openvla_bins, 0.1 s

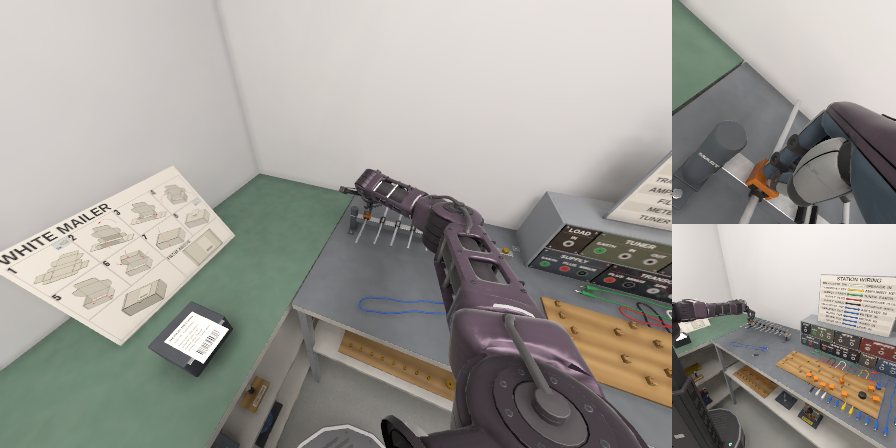R 114 -46 804, -1 74 68, 37 -63 68, 0, tips 12 35 104, 20 40 105, 5 41 104, -8 34 50, -18 33 46. Base. Head -28 42. Camera 1454, 0 -74 -67

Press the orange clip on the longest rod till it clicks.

128 128 128 128 128 128 2 128 128 128 128 128 128 128 128 128 128 128 128 128 128 128 128 128 128 128 128
